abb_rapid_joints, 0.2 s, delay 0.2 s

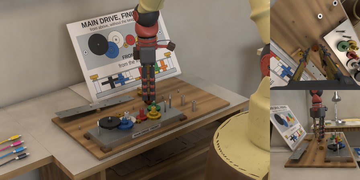R joints 26 30 32 81 0 37 -62, 588 -267 58, 0 0 -100, -60 80 0, 31. Torso joints 267. Camera -222 885 732, 54 -72 -43, -81 -59 -3
MoveAbsJ [25.6,30.0,31.7,80.8,-0.3,37.4,-62.3], vmax, fine, tool0;
g_MoveTo 31.3;
Set_torso [266.6];

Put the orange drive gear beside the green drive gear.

MoveAbsJ [25.5,30.2,31.9,80.7,-0.3,37.0,-62.1], vmax, fine, tool0;
g_MoveTo 0.3;
